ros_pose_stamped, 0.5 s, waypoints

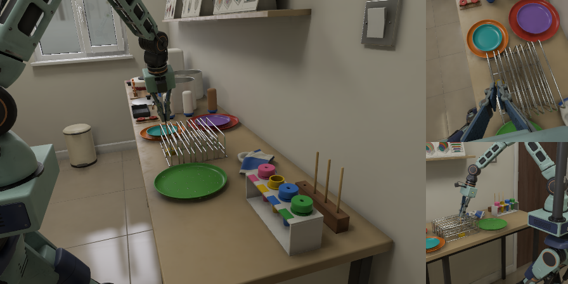R 424 412 152, 8 34 -94, 100 -1 8, 5. Base. Camera 284 -669 466, 26 89 -37, 95 -30 -5
pose: {position: {x: 0.4235, y: 0.4116, z: 0.1521}, orientation: {x: -0.696, y: -0.696, z: -0.152, w: 0.096}}
gripper: {position: 0.0047}
base: {forward: 0.0000, left: 0.0000, turn_left: 0.000}

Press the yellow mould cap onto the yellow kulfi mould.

pose: {position: {x: 0.4425, y: 0.4140, z: 0.1466}, orientation: {x: -0.705, y: -0.685, z: -0.097, w: 0.154}}
gripper: {position: 0.0000}
base: {forward: 0.0000, left: -0.0002, turn_left: 0.000}
